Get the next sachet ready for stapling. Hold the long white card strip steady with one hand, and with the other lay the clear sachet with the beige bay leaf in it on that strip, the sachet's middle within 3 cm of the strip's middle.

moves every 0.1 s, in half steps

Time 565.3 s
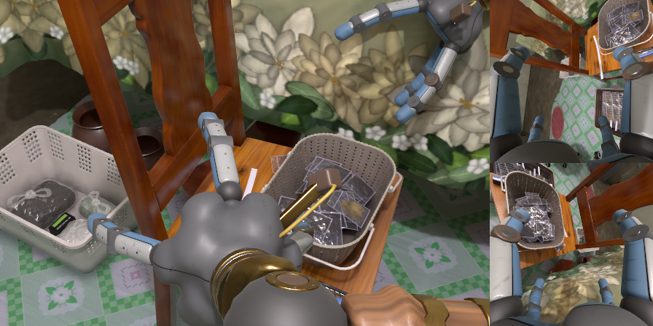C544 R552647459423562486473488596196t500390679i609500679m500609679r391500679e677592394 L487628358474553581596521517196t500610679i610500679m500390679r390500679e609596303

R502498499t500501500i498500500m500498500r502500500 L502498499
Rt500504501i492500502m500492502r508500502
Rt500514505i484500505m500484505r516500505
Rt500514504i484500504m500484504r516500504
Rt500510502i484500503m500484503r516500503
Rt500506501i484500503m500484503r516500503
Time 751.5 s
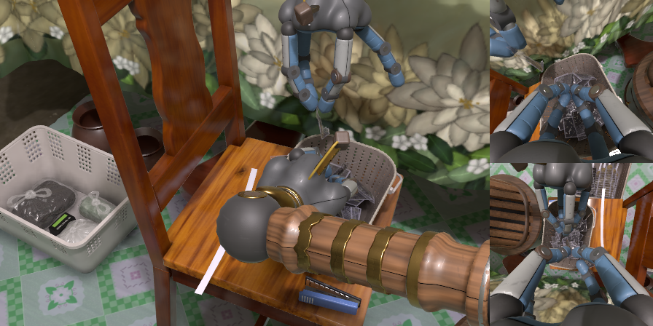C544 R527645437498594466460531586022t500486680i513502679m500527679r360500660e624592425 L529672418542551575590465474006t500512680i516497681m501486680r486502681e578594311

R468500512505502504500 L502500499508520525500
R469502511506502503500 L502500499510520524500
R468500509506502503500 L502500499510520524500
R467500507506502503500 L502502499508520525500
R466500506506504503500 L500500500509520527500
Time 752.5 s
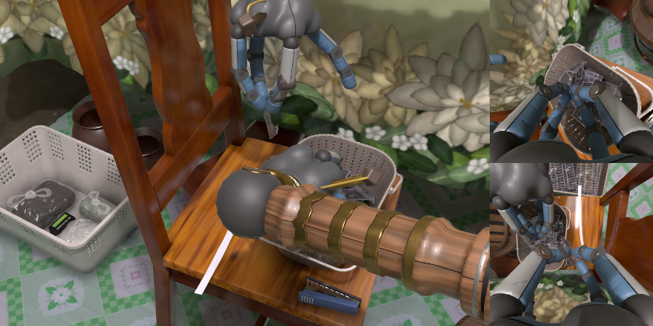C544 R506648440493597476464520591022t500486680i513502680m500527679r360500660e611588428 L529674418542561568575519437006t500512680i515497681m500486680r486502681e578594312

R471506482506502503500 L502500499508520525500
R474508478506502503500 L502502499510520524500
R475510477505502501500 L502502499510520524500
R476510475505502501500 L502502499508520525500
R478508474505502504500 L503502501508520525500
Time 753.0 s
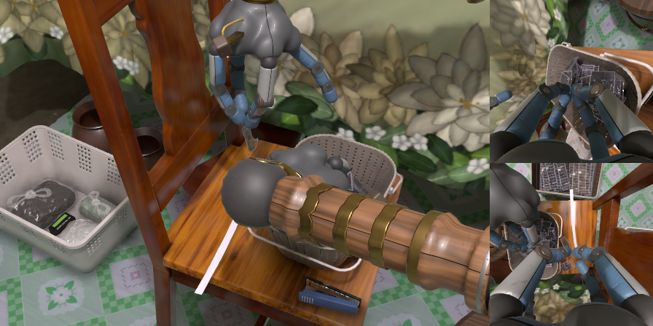C544 R498651434492598482465514593022t500486680i513502680m500527679r360500660e607586427 L529675418539565565554540426007t500512680i515497681m500486680r486502681e579594312

R479508473505502504500 L504502500508520525500
R481508472505502501500 L504504500507518524500
R480508474504502502500 L502512499505510516500
R484508477504502502500 L501518502
R486506480 L501520502
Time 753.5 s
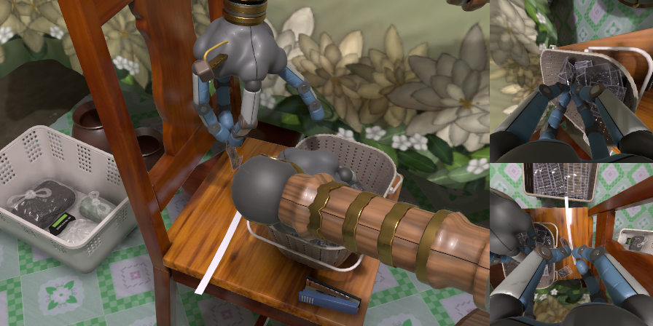C544 R493653427489598486467510594022t500486680i513502680m500527679r360500660e604585425 L530678418536568563537552423007t500512680i514497681m500486680r486502681e581595312

R490504487 L501516502
R496500493501500502500 L503508501
hold
R502498499
hold
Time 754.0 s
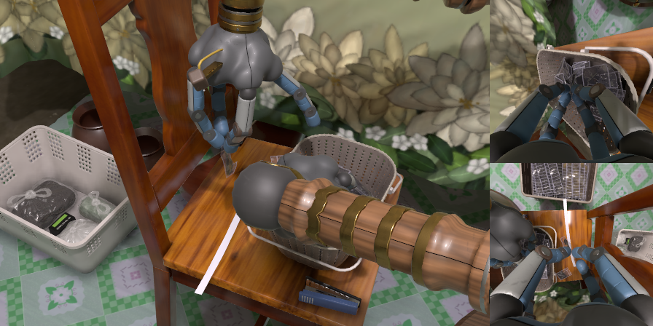C544 R491654425489598487467509594022t500486680i513502680m500527679r360500660e603585424 L530681418536568563537552423007t500512680i514497681m500486680r486502681e580594312

hold
hold
hold
hold
hold
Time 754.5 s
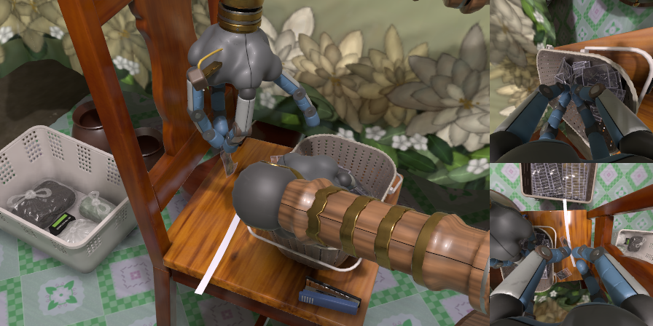C544 R491654426489598487467509594022t500486680i513502680m500527679r360500660e603585424 L530681418536568563537552423007t500512680i514497681m500486680r486502681e580594312

hold
hold
hold
hold
L503498501503490501500
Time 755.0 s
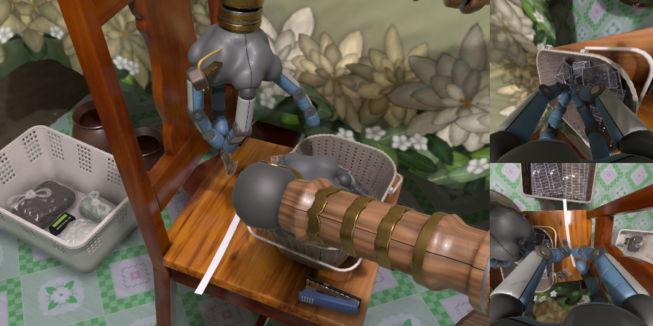C544 R491654426489598487467509594022t500486680i513502680m500527679r360500660e603585424 L530681418536568563537552423007t500512680i514497681m500486680r486502681e580594312

L505500501504480502500
L508500502505476504500
L509500504506474503500
L509502504506476503500
L506504503504480502500
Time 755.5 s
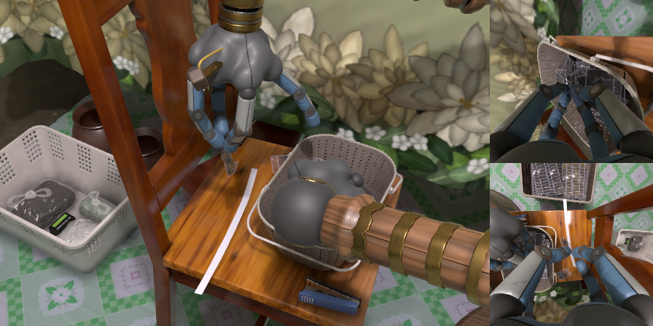C544 R491654426489598487467509594022t500486680i513502680m500527679r360500660e603585425 L531681419520566572551556435007t500512680i514497681m500486680r486502681e593596308

hold
L503498501501496502500
hold
L502500499
hold
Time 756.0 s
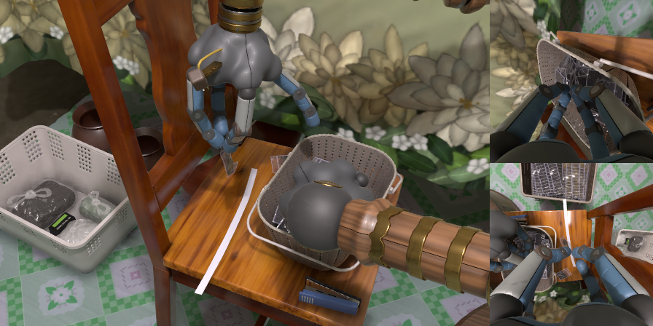C544 R491654426489598487467509594022t500486680i513502680m500527679r360500660e603585425 L531681420516566574554557438007t500512680i514497681m500486680r486502681e596596307

hold
hold
hold
hold
hold
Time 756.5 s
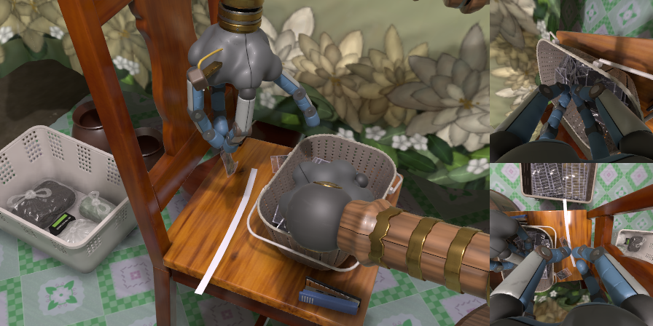C544 R491654426489598487467509594022t500486680i513502680m500527679r360500660e603585424 L531682420516566574554557438007t500512680i514497681m500486680r486502681e596596307

Rr511500507
Rr513500508
Rr514500508
Rr515500508
Rr515500507
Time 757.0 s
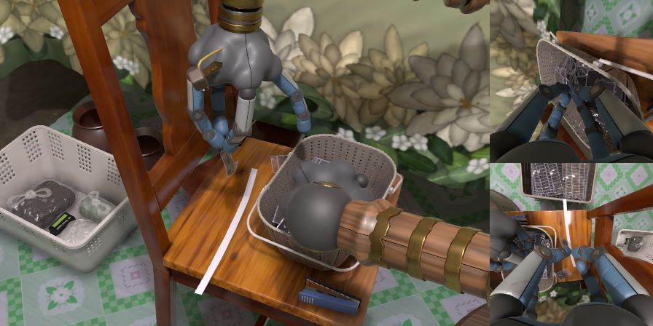C544 R491654426489598487467509594022t500486680i513502680m500527679r376500670e603585424 L531682420516566574554557438007t500512680i514497681m500486680r486502681e596596307

Rr515500506
Rr515500505
Rr515500505
Rr516500504
Rr516500503
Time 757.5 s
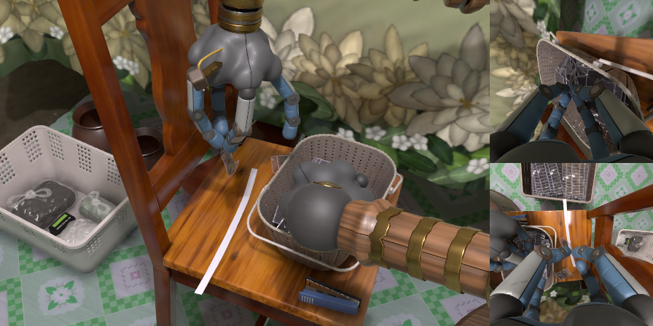C544 R491654426489598487467509594022t500486680i513502680m500527679r401500679e603585424 L531682420516566574554557438007t500512680i514497681m500486680r486502681e596596307

Rr516500503
Rr516500502 Li507503501m500493501
Rr516500501
Rr515500500
Rr513500500 Li507501500m500493500
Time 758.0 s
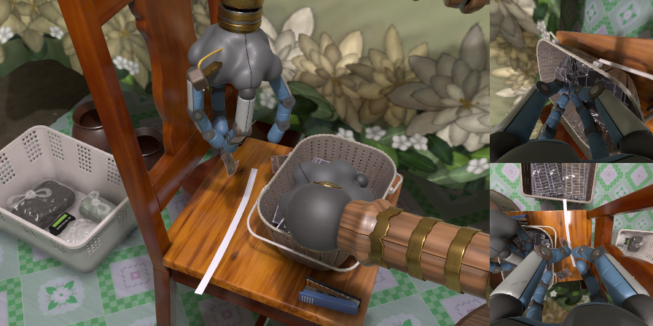C544 R491654426489598487467509594022t500486680i513502680m500527679r426500682e603585424 L531682420516566574554557438011t500511679i520500682m500480681r487500680e596596307

Rr511500501 Li507500500m500493500
Rr510500501 Li507500500m500493500
Rr510500501 Li506500500m500494500
Rr510500500 Li503500499m500497499
Rr511500500 Li500500498m500500498
